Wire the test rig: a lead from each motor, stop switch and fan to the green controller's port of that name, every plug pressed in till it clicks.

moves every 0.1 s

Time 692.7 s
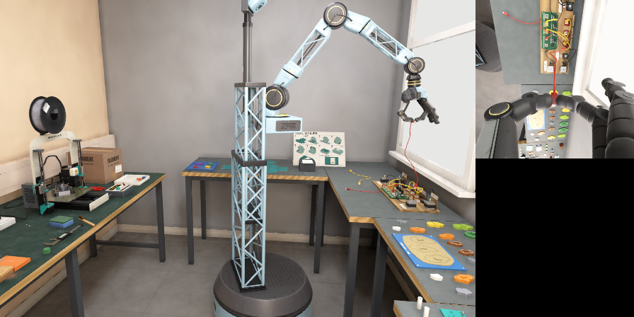C512 R726545666510599499599489487005t500484657i530595676m500512660r470595676e624413689

hold
hold
hold
hold
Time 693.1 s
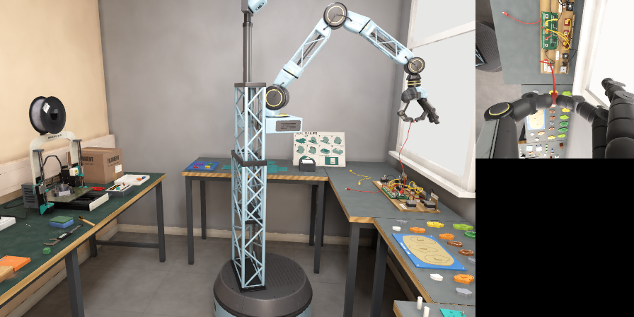C512 R726545666510599499599489487005t500484657i530595676m500512660r470595676e624413689

hold
hold
hold
hold
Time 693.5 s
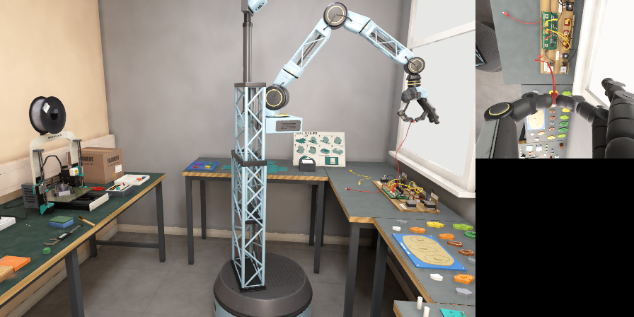C512 R726545666510599499599489487005t500484657i530595676m500512660r470595676e624413689

hold
hold
hold
hold
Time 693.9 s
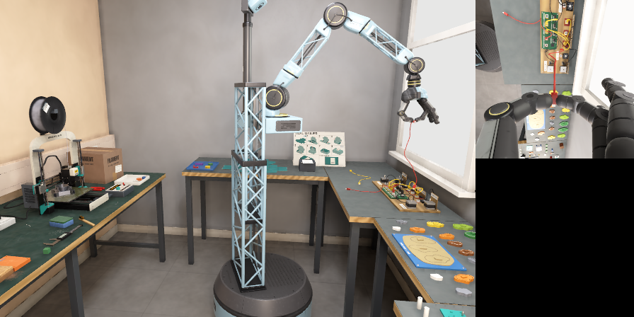C512 R726545666510599499599489487005t500484657i530595676m500512660r470595676e624413689

hold
hold
hold
hold
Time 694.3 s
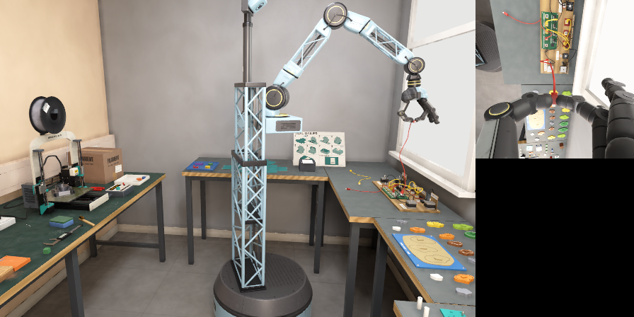C512 R726545666510599499599489487005t500484657i530595676m500512660r470595676e624413689

R487500500500501500500
R472500499501505500500
R462499499501514501500
R459500499501523502500
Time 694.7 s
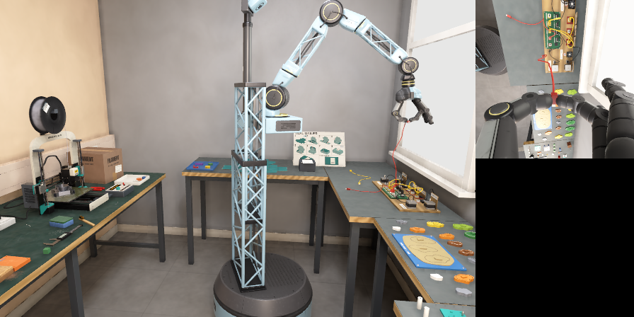C512 R716545665510599498597490477005t500484657i530595676m500512660r470595676e618409691

R460503500502529502500
R461504499502532502500
R464505498501533502500
R467507499501533503500
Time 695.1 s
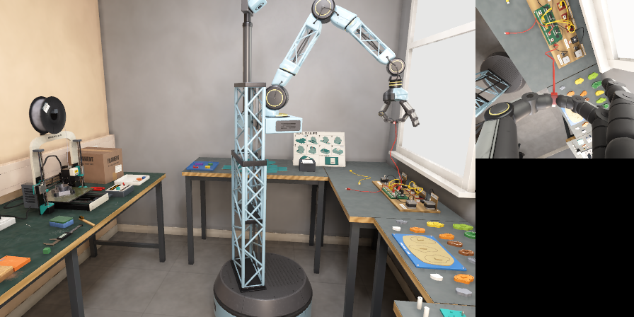C512 R699546664507600497577492436005t500484657i530595676m500512660r470595676e610404697

R469509500501533503500
R470510499500533502500
R470511499500533501500
R471512499500533501500t500508495i500499500m500490495
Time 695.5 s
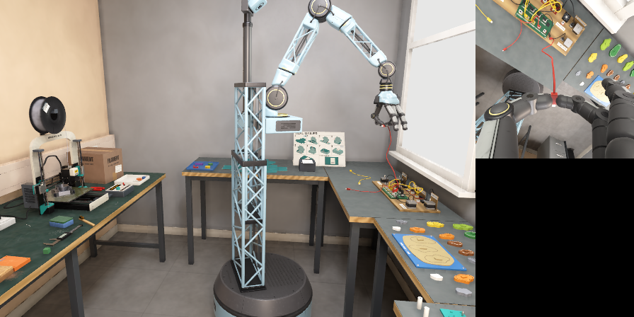C512 R686551664503600495537495407005t500484657i530595676m500512660r470595676e607402701

R471513499499533502500
R471514499499533501500
R470516499498533501500
R469517499498533501500
